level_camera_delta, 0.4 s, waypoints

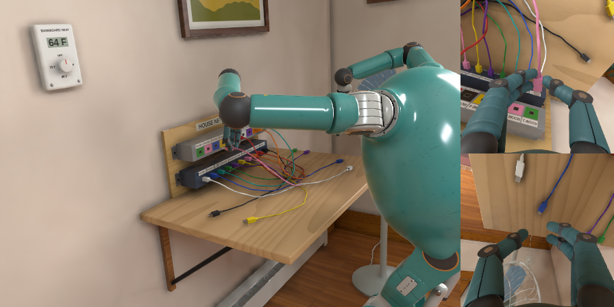R 449 413 1641, 3 99 13, -93 -2 38, 29, tips 0 -23 146, 12 23 147, -12 22 146. L -25 354 1338, -5 99 14, -40 11 -91, 9, tips 0 16 144, 12 -7 146, -12 -13 145. Base. Camera 553, -2 27 96, 100 9 0

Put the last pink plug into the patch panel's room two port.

R498550434500521501500t500500500i500501500m500501500 L474504555504527499491t500487494i500511495m500508497 B500500500
